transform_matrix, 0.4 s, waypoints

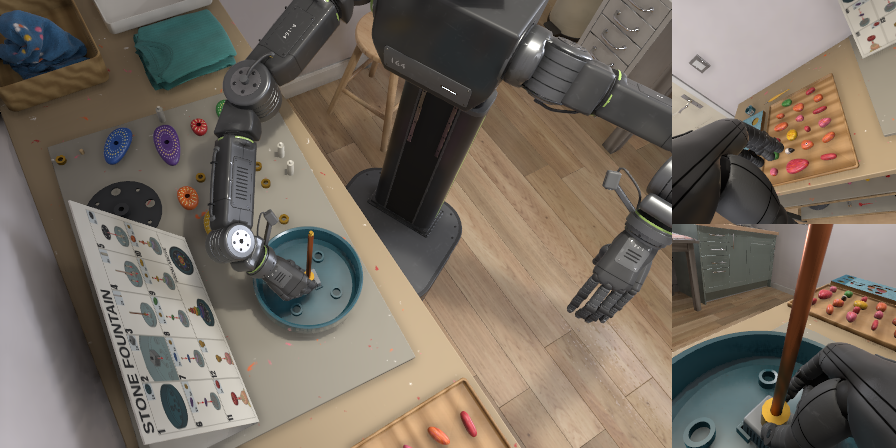R 527 6 59, -49 12 -86, 21 98 2, 9, tips 13 23 104, 13 54 105, 6 37 59, -8 33 53, -18 33 48. L 379 425 324, 0 0 -100, -100 0 0, 81, tips 13 10 103, 18 -89 104, 3 -90 105, -11 -90 102, -24 -88 86. Base. Camera 884 227 1068, -43 -21 -88, -55 83 7
right matrix: -0.846 0.207 -0.491 0.527 0.169 0.978 0.121 0.006 0.506 0.020 -0.863 0.059; gripper: 0.009; thumb: 0.013 0.023 0.104; index: 0.013 0.054 0.105; middle: 0.006 0.037 0.059; ring: -0.008 0.033 0.053; little: -0.018 0.033 0.048
left matrix: -0.001 -1.000 -0.002 0.379 -1.000 0.001 -0.002 0.425 0.002 0.002 -1.000 0.324; gripper: 0.081; thumb: 0.013 0.010 0.103; index: 0.018 -0.089 0.104; middle: 0.003 -0.090 0.105; ring: -0.011 -0.090 0.102; little: -0.024 -0.088 0.086
base: 0.000 0.000 0.000

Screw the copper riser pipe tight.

right matrix: -0.831 0.283 -0.480 0.527 0.237 0.959 0.156 0.005 0.504 0.016 -0.863 0.060; gripper: 0.000; thumb: 0.013 0.028 0.103; index: 0.014 0.046 0.103; middle: 0.006 0.037 0.055; ring: -0.008 0.033 0.051; little: -0.017 0.033 0.045
left matrix: -0.001 -1.000 -0.001 0.379 -1.000 0.001 -0.001 0.425 0.001 0.001 -1.000 0.324
